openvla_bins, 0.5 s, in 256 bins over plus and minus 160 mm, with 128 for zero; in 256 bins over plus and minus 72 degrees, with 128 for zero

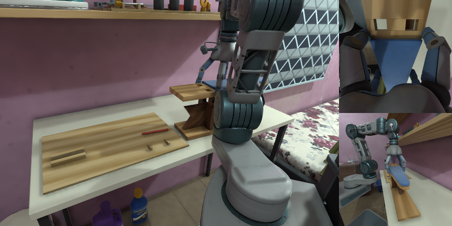R 198 -108 772, -3 89 45, 34 -41 85, 136, tips 0 -85 158, 89 0 158, 0 70 158, -69 0 158. Base. Camera 447, 3 -89 -45

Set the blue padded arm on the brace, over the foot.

146 128 156 128 128 128 192 128 128 128 129 128 128 128 128 128 128 128 128 128 128 128
